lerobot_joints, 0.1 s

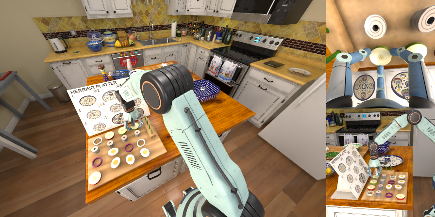R joints -14 33 87 -3 52 -36, 526 134 31, -1 -1 -100, 62 79 -1, 50, tips 0 -33 147, 28 16 146, -28 16 146. Torso joints 276. Base. Camera 45 172 616, 64 -33 -70, -47 -89 0
{"j1.pos": -14.2, "j2.pos": 33.4, "j3.pos": 87.0, "j4.pos": -2.9, "j5.pos": 52.4, "j6.pos": -36.0, "grip.pos": 35, "thumb_x.pos": 0.0, "thumb_y.pos": -33.4, "thumb_z.pos": 146.6, "index_x.pos": 28.4, "index_y.pos": 16.3, "index_z.pos": 146.4, "middle_x.pos": -28.2, "middle_y.pos": 16.0, "middle_z.pos": 146.3, "t1.pos": 276.3, "forward.pos": 0.0, "left.pos": 0.0, "turn_left.pos": 0.0}

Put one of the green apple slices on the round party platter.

{"j1.pos": -14.3, "j2.pos": 33.4, "j3.pos": 87.0, "j4.pos": -2.9, "j5.pos": 52.5, "j6.pos": -36.0, "grip.pos": 24, "thumb_x.pos": 0.0, "thumb_y.pos": -30.0, "thumb_z.pos": 145.8, "index_x.pos": 22.3, "index_y.pos": 12.9, "index_z.pos": 144.6, "middle_x.pos": -21.9, "middle_y.pos": 12.7, "middle_z.pos": 144.1, "t1.pos": 276.3, "forward.pos": -0.1, "left.pos": 0.1, "turn_left.pos": 0.0}
